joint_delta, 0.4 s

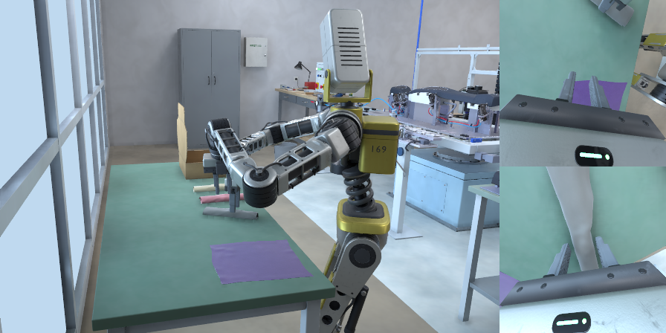R joints 72 16 -88 91 -108 87 -104, 419 -11 39, 1 0 -100, 0 -100 0, 48. L joints 58 48 -49 113 84 -102 -18, 405 181 162, 0 -21 -98, -97 -26 5, 27. Torso joints 454. Base. Camera 27 1472 580, 21 -95 -25, -97 -23 2

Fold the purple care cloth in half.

R535506533524540545561500 B500500500
